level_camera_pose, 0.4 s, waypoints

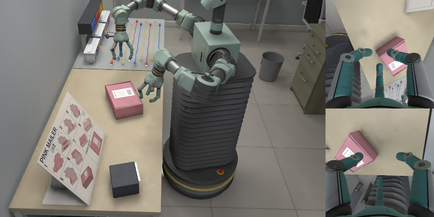R -214 918 1589, 3 95 -30, 74 18 65, 86, tips 0 -51 147, 44 25 147, -44 26 147. L -50 918 1202, -33 94 4, -87 -29 -39, 40, tips 0 28 147, 24 -15 147, -24 -14 147. Base. Camera 1105, 2 64 77, 100 -3 0
R446730647503595470574518565086t500500500i500500500m500500500 L487729551467594504413471461040t500500500i500500500m500500500 B500500500

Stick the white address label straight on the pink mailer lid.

R448728651501596473576517563086 L490728543470595506412475460040
